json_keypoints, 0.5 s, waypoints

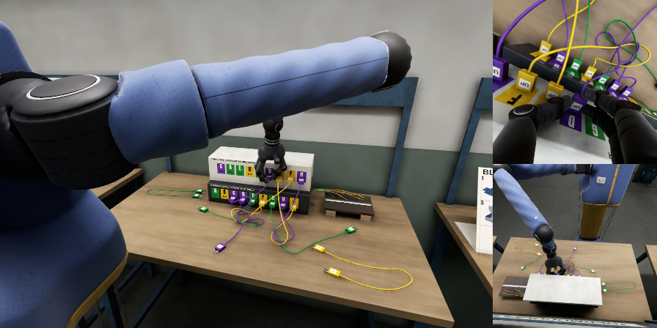R 833 -346 165, 27 8 -96, -41 91 -4, 14, tips 0 -15 174, 15 21 177, -15 22 178. Base. Camera -222 -562 667, 88 27 -38, 29 -96 -2
{"arm": {"points": [800.9, -355.3, 280.4, 840.1, -361.1, 165.8, 826.0, -330.0, 164.5], "thumb": [0.0, -15.4, 173.5], "index": [15.2, 20.8, 177.4], "middle": [-15.2, 21.7, 178.5]}, "base": [0.0, 0.0, 0.000]}

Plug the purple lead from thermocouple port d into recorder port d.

{"arm": {"points": [800.4, -358.0, 286.6, 842.8, -369.8, 171.8, 819.5, -322.5, 170.5], "thumb": [0.0, -31.8, 177.5], "index": [15.2, 26.4, 178.1], "middle": [-15.2, 26.2, 177.9]}, "base": [0.1, 0.0, 0.000]}
